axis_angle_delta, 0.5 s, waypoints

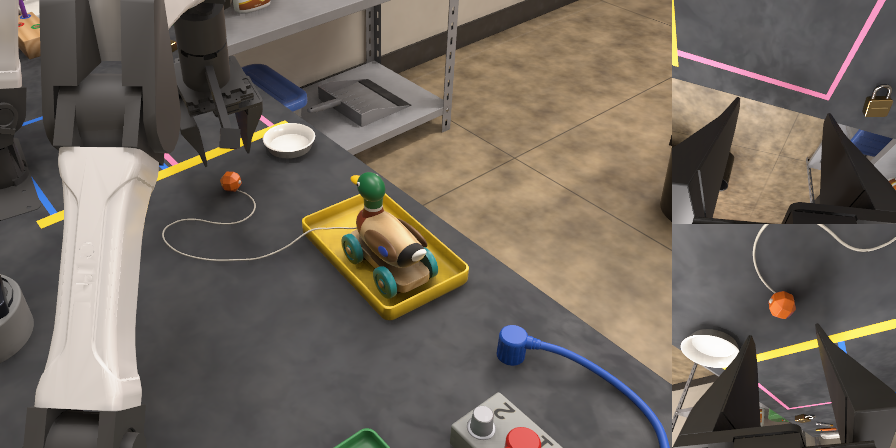R 326 110 62, 4 25 -97, -100 3 -3, 54. L 369 382 147, 4 -1 -100, -25 97 -2, 75. Camera 109 -657 578, 33 70 -64, 89 -46 -4

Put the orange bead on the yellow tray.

right position: 0.2 0.1 -4.7; rotation: -0.89 0.45 -0.06 4.2
left position: 0.0 0.0 0.0; rotation: -0.27 0.93 -0.23 0.1
